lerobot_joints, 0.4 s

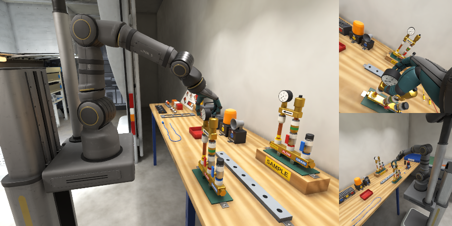R joints 20 -6 2 121 35 35 -31, 457 -43 271, 2 26 -97, 99 -11 0, 46, tips 12 10 104, 20 69 105, 5 69 105. Torso joints 586. Base. Camera 188 -637 447, 20 94 -27, 98 -21 -1
{"j1.pos": 20.1, "j2.pos": -6.2, "j3.pos": 2.1, "j4.pos": 121.4, "j5.pos": 35.0, "j6.pos": 34.9, "j7.pos": -30.5, "grip.pos": 57, "thumb_x.pos": 12.3, "thumb_y.pos": 10.4, "thumb_z.pos": 104.1, "index_x.pos": 20.2, "index_y.pos": 68.7, "index_z.pos": 105.1, "middle_x.pos": 5.3, "middle_y.pos": 68.6, "middle_z.pos": 105.0, "t1.pos": 586.2, "forward.pos": 0.0, "left.pos": 0.0, "turn_left.pos": 0.0}

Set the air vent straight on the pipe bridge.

{"j1.pos": 21.1, "j2.pos": -8.1, "j3.pos": 2.3, "j4.pos": 114.6, "j5.pos": 29.1, "j6.pos": 42.8, "j7.pos": -25.0, "grip.pos": 55, "thumb_x.pos": 13.0, "thumb_y.pos": 10.7, "thumb_z.pos": 104.1, "index_x.pos": 19.6, "index_y.pos": 67.5, "index_z.pos": 104.8, "middle_x.pos": 5.0, "middle_y.pos": 67.4, "middle_z.pos": 105.1, "t1.pos": 586.2, "forward.pos": 0.0, "left.pos": 0.0, "turn_left.pos": 0.0}
